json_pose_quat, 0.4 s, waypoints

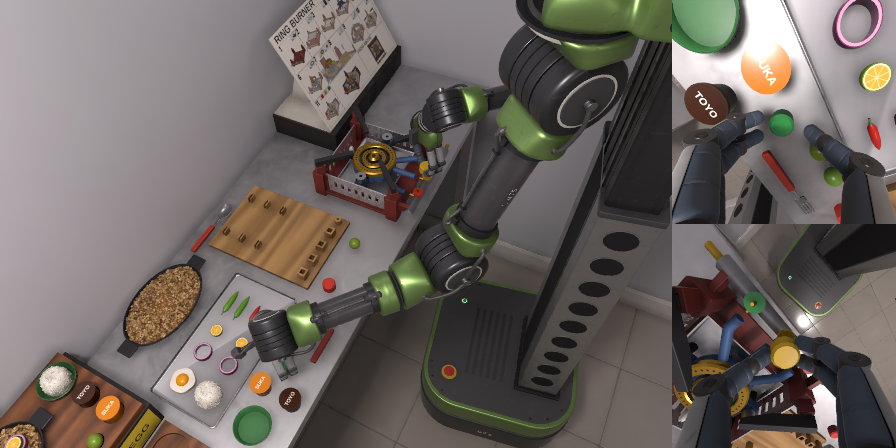R 306 -93 964, -2 4 -100, -72 70 4, 24, tips 0 -21 145, 12 20 147, -12 20 146. L 494 462 891, -3 4 -100, 71 -70 -5, 43, tips 0 31 145, 12 -30 147, -12 -30 147. Base. Camera 134 847 2011, 26 -54 -80, -95 -31 -9
{"right": {"position": [0.306, -0.093, 0.964], "rotation": [0.003, 0.389, -0.921, -0.022], "gripper": 0.024, "thumb": [0.000, -0.021, 0.145], "index": [0.012, 0.020, 0.147], "middle": [-0.012, 0.020, 0.146]}, "left": {"position": [0.494, 0.462, 0.891], "rotation": [0.023, -0.922, -0.385, 0.005], "gripper": 0.043, "thumb": [0.000, 0.031, 0.145], "index": [0.012, -0.030, 0.147], "middle": [-0.012, -0.030, 0.147]}, "base": [0.000, 0.000, 0.000]}

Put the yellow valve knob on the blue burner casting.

{"right": {"position": [0.302, -0.093, 0.962], "rotation": [0.023, 0.389, -0.920, -0.048], "gripper": 0.008, "thumb": [0.000, -0.014, 0.143], "index": [0.012, 0.011, 0.144], "middle": [-0.012, 0.013, 0.144]}, "left": {"thumb": [0.000, 0.031, 0.146], "index": [0.012, -0.029, 0.146]}}
